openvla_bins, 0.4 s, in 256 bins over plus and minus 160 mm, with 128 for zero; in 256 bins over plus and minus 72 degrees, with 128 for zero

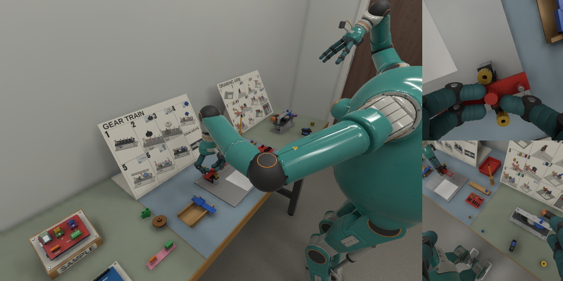R 527 -357 946, -61 70 37, 6 -43 90, 126, tips 0 -75 146, 12 74 147, -12 74 147. L 1 119 841, 2 86 50, -90 23 -36, 14, tips 0 16 130, 12 -15 131, -12 -14 130. Base. Camera 589, -2 -86 -51

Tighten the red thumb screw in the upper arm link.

128 128 128 128 128 128 255 128 128 128 128 128 128 128 128 128 128 128 128 128 126 127 17 128 124 128 128 133 128 128 131 128 128 128 128
